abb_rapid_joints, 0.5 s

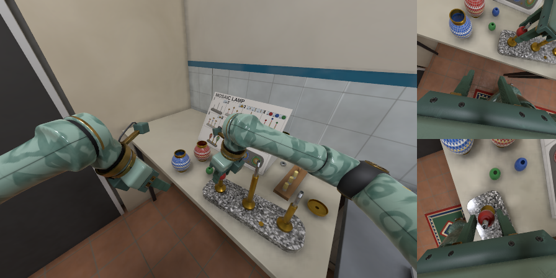R joints 88 32 -66 106 111 -118 -108, 547 -104 98, 21 15 -97, 58 -82 0, 45. L joints 90 40 -61 125 109 -105 -114, 494 88 161, 34 -36 -87, -73 -69 1, 54. Torso joints 207. Base. Head -8 32. Camera 215 -12 461, 84 -12 -53, -14 -99 0
T_ROB_R: MoveAbsJ [87.6,31.6,-65.8,106.0,111.0,-117.9,-107.7], vmax, fine, tool0;
T_ROB_R: g_MoveTo 44.9;
T_ROB_L: MoveAbsJ [90.0,40.4,-61.4,125.0,108.5,-105.2,-114.0], vmax, fine, tool0;
T_ROB_L: g_MoveTo 53.5;
Set_torso [206.9];
Set_base [0.0,0.0,0.0];
Set_head [-8.0,32.0];

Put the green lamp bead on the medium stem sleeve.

T_ROB_R: MoveAbsJ [97.5,31.7,-66.8,104.5,120.8,-121.8,-102.6], vmax, fine, tool0;
T_ROB_L: MoveAbsJ [94.2,28.3,-69.1,110.6,106.4,-109.1,-104.2], vmax, fine, tool0;
